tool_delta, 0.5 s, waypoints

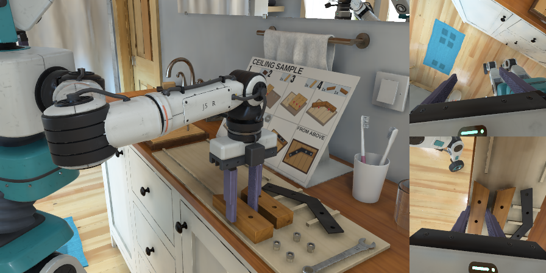R 73 404 619, 0 100 0, 87 0 49, 43. L -649 216 1183, 1 100 0, 90 0 -43, 128. Base. Camera 439, 0 36 93, 100 1 0

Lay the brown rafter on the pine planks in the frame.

R507501448500500503490 L500500500 B500500500
